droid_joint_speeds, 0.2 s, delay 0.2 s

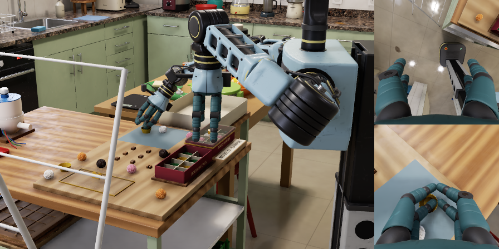R joints 77 70 -99 68 -57 36 -135, 597 -465 49, 57 26 -78, 42 -91 0, 0, tips 18 -7 131, 19 7 131, -19 8 131, -19 -8 132. L joints 150 79 -114 132 -58 108 -34, 302 278 313, 0 0 -100, 0 -100 0, 112, tips 19 66 131, 19 -66 131, -19 -66 131, -19 66 131. Torso joints 734. Base. Camera 223 1393 708, 10 -94 -33, -99 -11 0

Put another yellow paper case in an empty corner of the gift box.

[0.19, 0.13, -0.04, 0.24, -0.24, 0.06, 0.27, 1.00, 0.000, 0.000, 0.000, 0.000, 0.000, 0.000, 0.000, 0.000, 0.000, 0.000, 0.000, 0.000, 0.00, 0.00, 0.00, 0.00, 0.00, 0.00, 0.00, 0.00, 0.000, 0.000, 0.000, 0.000, 0.000, 0.000, 0.000, 0.000, 0.000, 0.000, 0.000, 0.000, 0.000, 0.000, 0.000, 0.00]
